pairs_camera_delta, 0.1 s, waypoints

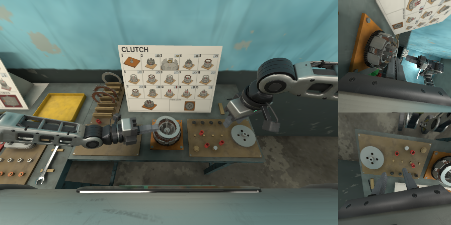R 230 34 445, 0 54 84, -94 28 -18, 42. L -55 60 481, 92 -9 38, 26 -59 -76, 1. Base. Head 0 57. Camera 527, 0 -54 -84

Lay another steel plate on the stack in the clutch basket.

R: position x=+0 y=+0 z=-1 | L: position x=+0 y=+11 z=+18 rotation rx=-0.4 ry=-0.8 rz=-0.5 grip=-1 | base forward=+0 left=+0 turn_left=+0.0 | head pan=+0.1 tilt=-0.1
